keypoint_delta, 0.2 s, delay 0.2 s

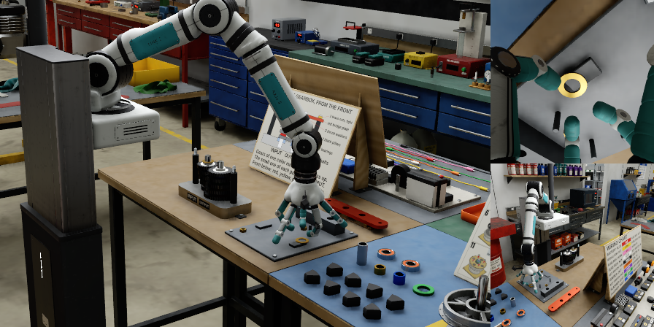R 167 783 1840, -1 100 0, -53 0 85, 47, tips 0 -32 133, 113 -37 129, 18 26 133, -19 26 133, -113 -37 129. Base. Camera 817, 0 31 95, 100 -2 0

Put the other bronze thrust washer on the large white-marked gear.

R499528500503500496499500504t500500500i500500500m500500500r500500500l500500500 B500500500
